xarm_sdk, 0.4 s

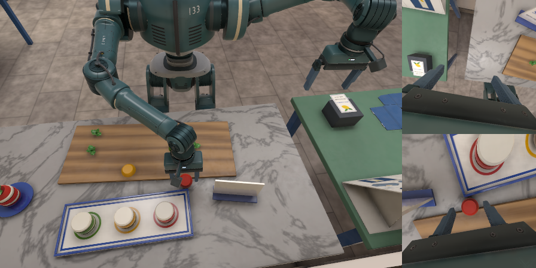R 574 11 915, 9 0 -100, 1 -100 0, 64. L 400 448 1149, 0 0 -100, 0 -100 0, 110. Base. Camera 870 27 1585, -57 6 -82, 6 100 3
right.set_servo_cartesian([574.2, 10.8, 915.1, -179.8, -5.1, 0.6])
right.set_gripper_position(495)
left.set_servo_cartesian([399.6, 448.2, 1148.8, -180.0, 0.0, 0.0])
left.set_gripper_position(850)
base.move(0.0, 0.0, 0.0)

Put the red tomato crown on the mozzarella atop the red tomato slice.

right.set_servo_cartesian([572.2, 11.5, 908.0, -179.8, -4.0, -0.1])
left.set_servo_cartesian([399.6, 448.0, 1148.9, -180.0, 0.0, 0.0])
base.move(0.0, -0.2, 0.0)
